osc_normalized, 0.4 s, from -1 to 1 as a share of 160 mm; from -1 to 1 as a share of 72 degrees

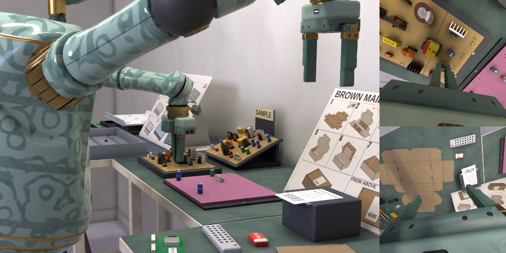R 508 -425 322, 0 0 -100, 0 100 0, 110. L 450 318 49, 0 0 -100, 36 -93 0, 10. Base. Camera 26 -1262 374, 28 95 -14, 96 -28 0

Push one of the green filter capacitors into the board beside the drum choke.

[0.000, 0.000, 0.000, 0.000, 0.000, 0.000, -1.00, -0.003, 0.003, -0.029, 0.000, 0.000, 0.000, 1.00, 0.000, 0.000, 0.000]
